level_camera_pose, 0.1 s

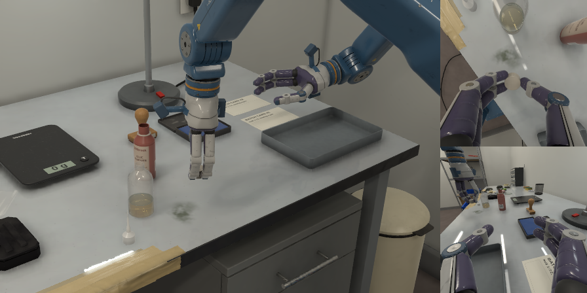R 126 553 1324, -88 14 -46, -46 0 89, 68, tips 0 -43 146, 12 42 147, -12 42 147. L -27 570 1007, -4 100 -2, -17 2 98, 18, tips 0 18 145, 12 -17 146, -12 -17 146. Camera 1404, 1 46 89, 100 -2 0
R531638581412514454454500589068t500500500i500500500m500500500 L493643502496600498483502598018t500500500i500500500m500500500

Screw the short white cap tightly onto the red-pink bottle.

R531639581412514454454500589068 L485635512490599495473502596003t500492497i500507498m500506498
